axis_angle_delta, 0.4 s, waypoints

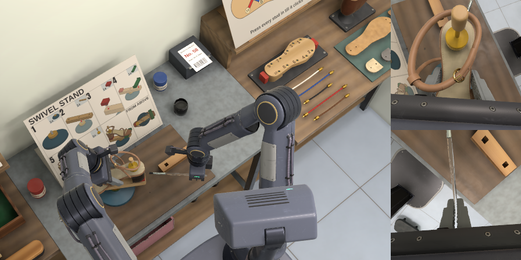R 376 -191 928, -1 0 -100, 75 -67 0, 4. L 529 11 927, -22 -45 -87, -89 45 0, 51. Base. Camera -161 325 2590, 35 -32 -88, -62 -78 4

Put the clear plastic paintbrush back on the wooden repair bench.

right position: 6.8 -3.1 0.3; rotation: -0.02 -0.01 1.00 15.8; gripper: 0.0
left position: -0.1 0.0 -0.1; rotation: 0.42 0.90 -0.09 0.3; gripper: 3.3
base: 0.0 0.0 0.0
